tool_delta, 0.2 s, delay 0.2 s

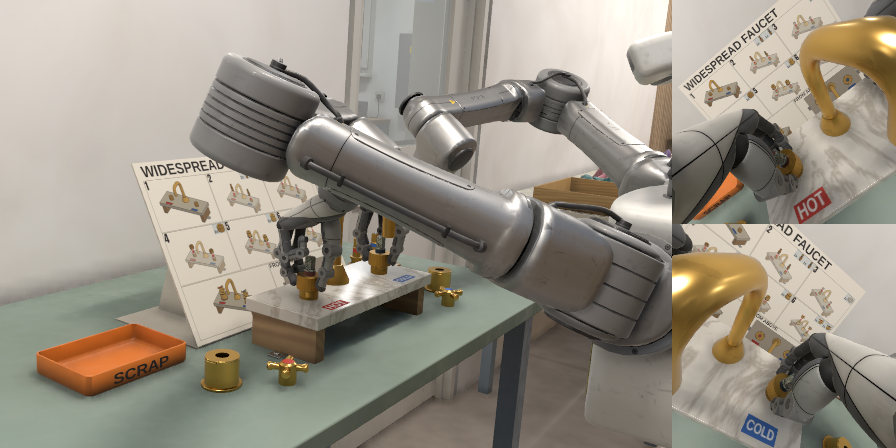R 96 320 1277, 1 100 0, -78 1 62, 31, tips 15 28 134, 26 76 135, 6 76 135, -11 45 62. L -24 322 1112, 1 100 1, 78 0 -63, 31, tips 15 -27 134, 26 -74 136, 7 -74 134, -11 -44 62. Base. Camera 428, 1 21 98, 100 -5 0

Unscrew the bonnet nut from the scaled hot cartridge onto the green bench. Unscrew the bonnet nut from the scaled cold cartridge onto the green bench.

R499501500499501405485t501514496i499495499m500494499r500502498 L502499500501499405485t500486497i499508498m500504499r500498498 B500500500
